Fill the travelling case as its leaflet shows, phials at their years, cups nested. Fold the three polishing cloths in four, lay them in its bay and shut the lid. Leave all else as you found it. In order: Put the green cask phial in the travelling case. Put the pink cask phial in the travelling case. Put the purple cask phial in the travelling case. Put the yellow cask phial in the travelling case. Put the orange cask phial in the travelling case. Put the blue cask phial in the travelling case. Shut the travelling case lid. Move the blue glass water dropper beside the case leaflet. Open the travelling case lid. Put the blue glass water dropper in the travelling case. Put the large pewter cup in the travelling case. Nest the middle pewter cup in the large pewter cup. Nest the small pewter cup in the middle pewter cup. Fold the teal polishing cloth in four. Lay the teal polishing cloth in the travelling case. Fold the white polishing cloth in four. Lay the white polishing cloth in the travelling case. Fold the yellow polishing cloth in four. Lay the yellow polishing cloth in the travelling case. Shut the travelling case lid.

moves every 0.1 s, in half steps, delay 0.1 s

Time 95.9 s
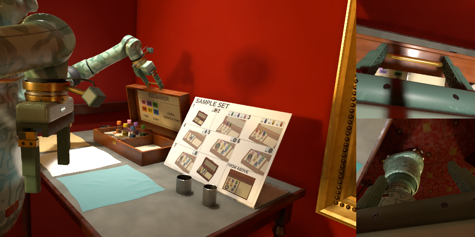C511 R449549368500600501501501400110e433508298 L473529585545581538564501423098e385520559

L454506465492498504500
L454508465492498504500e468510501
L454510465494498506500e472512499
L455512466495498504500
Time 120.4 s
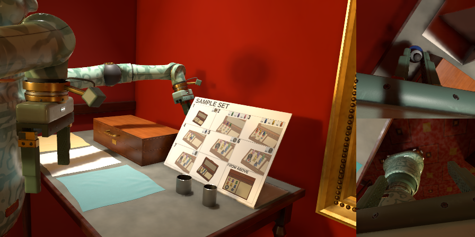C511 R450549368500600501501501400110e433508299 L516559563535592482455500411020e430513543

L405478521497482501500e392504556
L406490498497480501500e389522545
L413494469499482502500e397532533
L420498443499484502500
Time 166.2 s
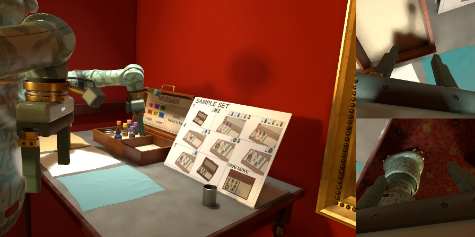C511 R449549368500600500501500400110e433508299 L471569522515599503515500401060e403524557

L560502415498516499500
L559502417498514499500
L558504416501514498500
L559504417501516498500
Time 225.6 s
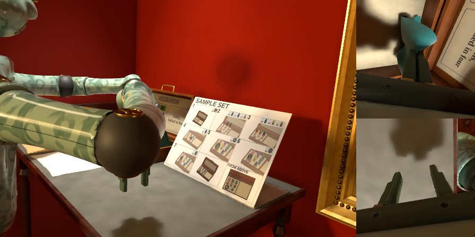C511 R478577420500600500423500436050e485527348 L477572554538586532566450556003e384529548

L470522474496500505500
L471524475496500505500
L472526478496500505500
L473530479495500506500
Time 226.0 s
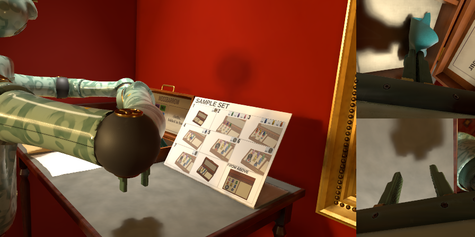C511 R478577420500600500423500436050e485527348 L470578548536588530567453557003e379531551

L477534480495500506500
L479536482496500505500
L480536483496500505500
L485534487495500506500
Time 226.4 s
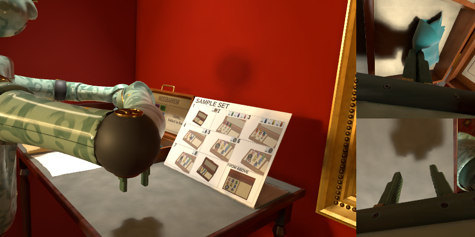C511 R478577420500600500423500436050e485527348 L465585544533590527569457558003e377535551

L489530491495500506500
L491526492496500505500
L492520493497500503500
L494514495
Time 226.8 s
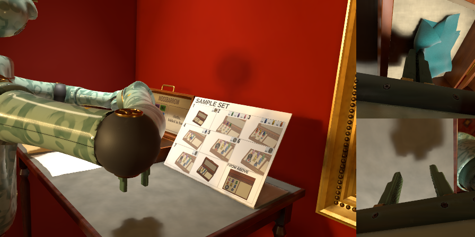C511 R478577420500600500423500436050e485527348 L463591543529592525570462560003e377537551

hold
hold
hold
hold
L500500500500500500517
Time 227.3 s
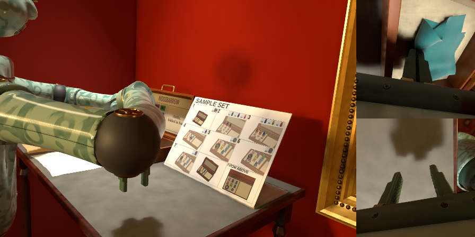C511 R478577420500600500423500436050e485527348 L462593542529593524571462560003e377538551

hold
L500500500
hold
L498494499
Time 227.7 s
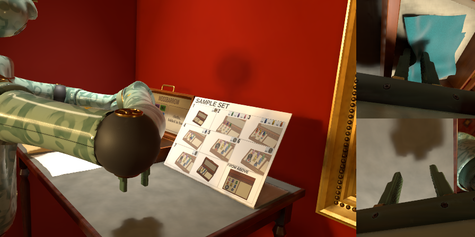C511 R478577420500600500423500436050e485527348 L462593542529593524571462560020e377538550

L497488497
L493480496
L490468494
L486454488500500500503
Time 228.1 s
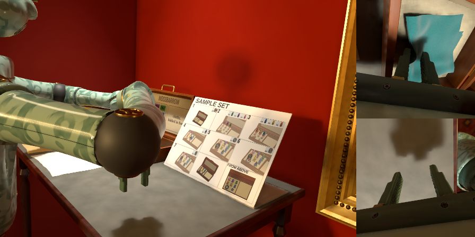C511 R478577420500600500423500436050e485527348 L461590541529593524571462560020e377537551

L482442484
L474438488497500503508
L463442494493500508500
L451446502488500514509
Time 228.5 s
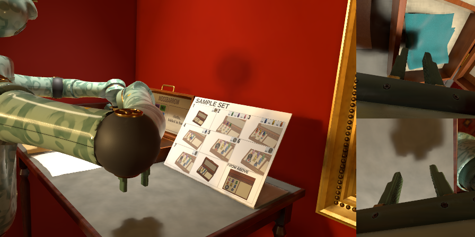C511 R478577420500600500423500436050e485527348 L457578539528593523571464560028e375531553

L444454509485500517500
L444464512484500518506
L453470512485500517500
L462474510491500513500
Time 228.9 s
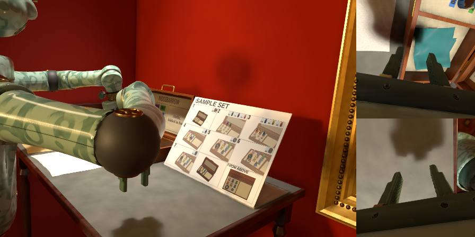C511 R478577420500600500423500436050e485527348 L445569541517598513575479563043e368524556

L471480506494500510500
L482488503495500506500
hold
L497498500500500500503
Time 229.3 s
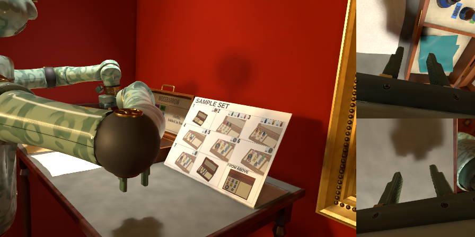C511 R478577420500600500423500436050e485527348 L440566542511599509576486564043e365521556

hold
hold
hold
hold
R490500515 L490502499499500502500
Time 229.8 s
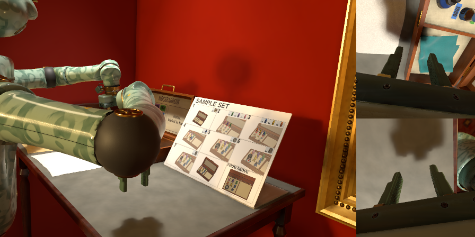C511 R478577420500600500423500436050e485527348 L440566542511599509576486564046e365521557

R479502530 L480506498
R468502546 L469512499499500502500
R458504557 L460514500497500503500
R451504568500498500500 L452516500497500503500
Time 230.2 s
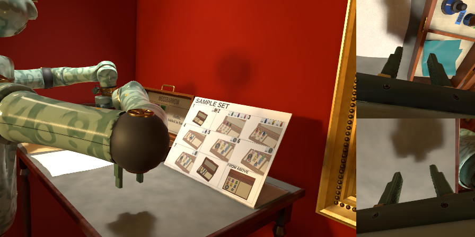C511 R473577428500600500423500436050e488528355 L435568542510599508576487564046e362522557

R447506579 L448518499497500503500
R443506583 L445518499497500503500
R442506582 L443518498497500503500
R442506582 L443518498496498505500
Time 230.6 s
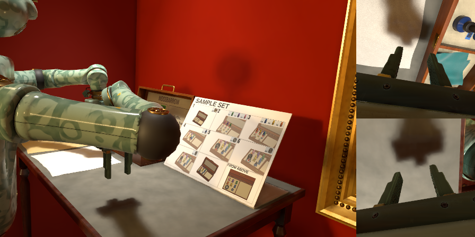C511 R461579445500600499424500435050e492531377 L424572542508599506576490564046e352524559

R443506583503500500497 L443518498496498505500
R445506584e480518602 L445520497496500505500
R443506583e471518600 L445520497e450498496
R442506585 L443518498499500504500
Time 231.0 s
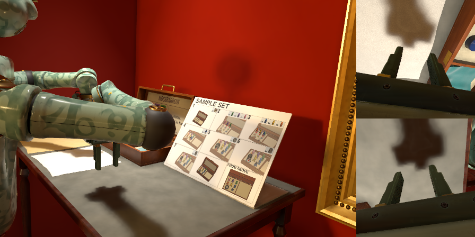C511 R449580463500600499424500435047e490533401 L412576542505600504576494565046e341526559

R443506583502498501500 L445516499496500505500
R443506583 L446518498496500505500
R443506583 L443520498497498503500
R442506585e443506580 L445520499497498503500
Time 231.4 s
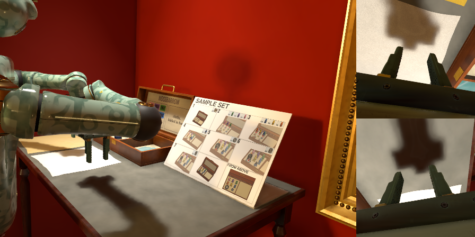C511 R435582483500600499424499435047e478534426 L399581542503600502576497565046e327526557

R443506586e437506575 L449522498496500505500
R445508584e432502571 L459528498
R447510579e430502564 L469536499
R459524562 L480540498
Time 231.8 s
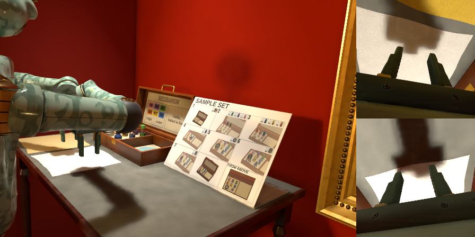C511 R423584501500600499424499435047e464535442 L390587541501600500576500565046e318526554

R473538543 L493542499
R489546522503498500500 L498536499
R498546506 L500530500
R500538500 L498522499
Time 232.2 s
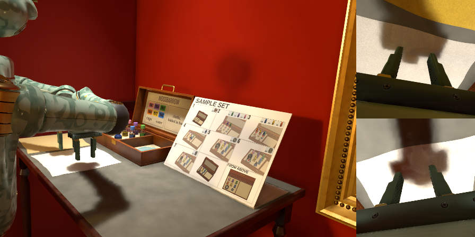C511 R420592507500600499425500434047e457538446 L388594541500600500576500566046e318528554

R501528498 L500514497500500500500
R501516498 L501508498
R500510500 L500508500
R500506500 L500508500
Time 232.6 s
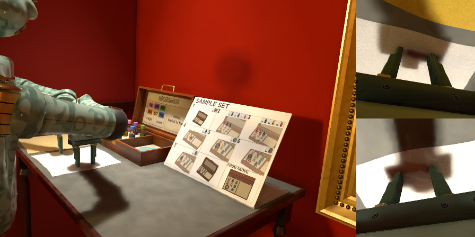C511 R420597507500600500425500434047e457542445 L389598541500600500576500566046e318529554

R500506500 L498506499
hold
R500502500500500500497
L500504500
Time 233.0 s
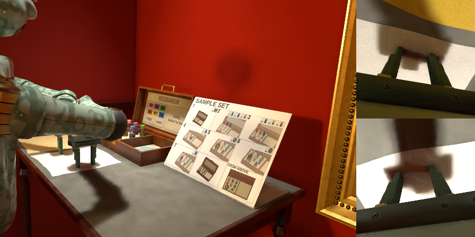C511 R420598507500600500425500434047e457542445 L389598541500600500576500566045e319529554

hold
hold
hold
R501502498500500500495 L500504500500500500494
hold
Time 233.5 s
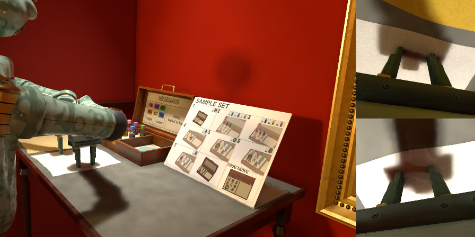C511 R420598507500600500425500434040e457543445 L389598541500600500576501565040e319529555

hold
hold
R500502500500500500495 L500504500501500498495
hold
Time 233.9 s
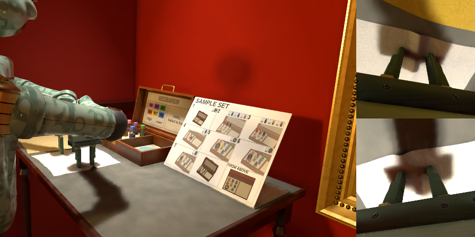C511 R420598507500600500425500434035e457543445 L389598541500600500576500565035e319529555

hold
hold
R500502500500500500495 L500504500500498500495
hold
hold
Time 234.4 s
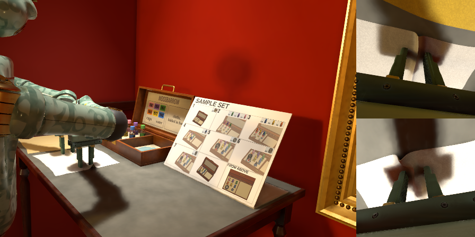C511 R420598507500600500425500434030e457543445 L389598541500600500575500566030e319529555

hold
R500502500500500500495 L500504500500500500494
hold
hold
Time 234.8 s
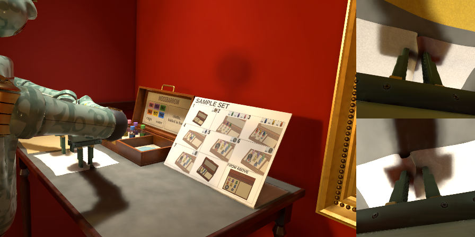C511 R420598507500600500425500434025e457543445 L389598541499600500575501566024e319529555

hold
R500502500500500500495 L499504502501500498496
hold
hold
hold
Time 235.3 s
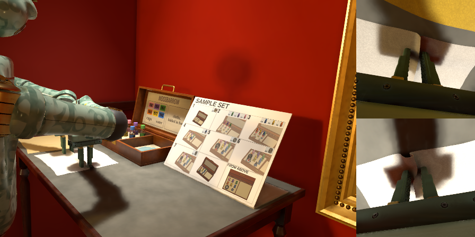C511 R420598507500600500425500434020e457543445 L389598541500600500575500566020e319529554

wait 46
R500502500500500500494 L499504502500500500494
hold
hold
hold
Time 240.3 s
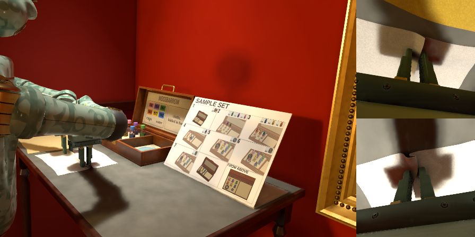C511 R420598507500600500425500434014e457543445 L389598541500600500575500566015e319529554

R500502500500502500493 L500504500500500500493
R500502500500502500493 L500504500500500500493
R501502498500500500495
hold
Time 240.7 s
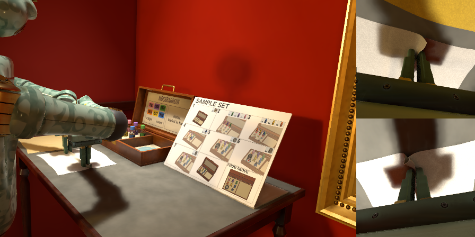C511 R420598507500600501425501434002e457543445 L389598541500600500575500566007e319529555

hold
hold
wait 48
R501492498 L500492503
R501480498 L500480503
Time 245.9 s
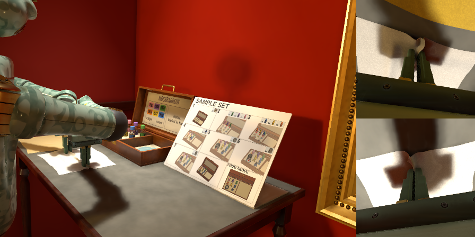C511 R420598507500600501425501434002e457543445 L389598541500600500575500566007e319529555

R501464498 L503464503500500500495
R503452500 L509452502
R511444502 L514444505
R517440505 L519440506500502500500
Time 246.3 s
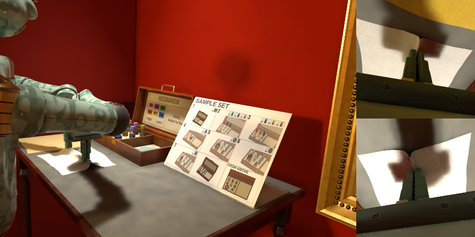C511 R420590507500600501425501434002e459536445 L390590542500600500575500566002e319527555

R524440506 L524440506
R530444502497502500500 L529444504
R537450500 L537448500
R542456497500502500500 L544454499500502500500
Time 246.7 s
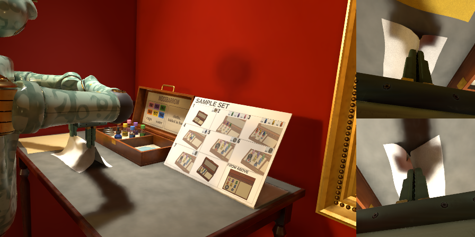C511 R426577508500600500424500435002e461527445 L396577543500600500576500565002e326525557

R548462494 L549460495e553482512
R555464492 L555464492
R557472486 L557472486
R557480481 L558478482501500498500
